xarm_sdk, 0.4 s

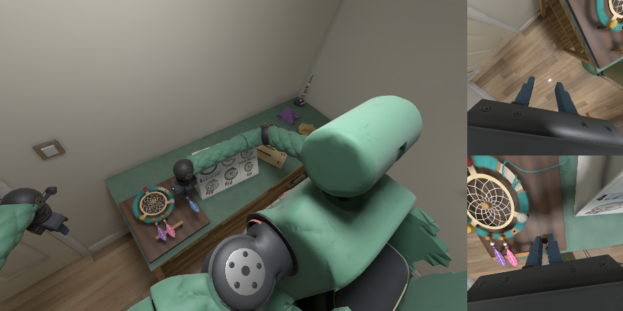R 526 124 174, 0 0 -100, 6 -100 0, 12. L 585 595 285, 0 0 -100, -75 -66 0, 42. Base. Camera 62 371 1130, 43 -49 -76, -61 -78 16
right.set_servo_cartesian([526.0, 123.5, 174.4, 179.9, -0.1, 3.4])
right.set_gripper_position(93)
left.set_servo_cartesian([585.0, 595.3, 285.5, 179.9, -0.2, -48.6])
left.set_gripper_position(322)
base.move(0.0, 0.0, 0.0)

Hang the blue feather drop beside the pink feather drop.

right.set_servo_cartesian([523.4, 204.9, 156.0, 180.0, -0.1, 1.5])
right.set_gripper_position(0)
left.set_servo_cartesian([585.1, 595.1, 285.6, 179.9, -0.2, -48.6])
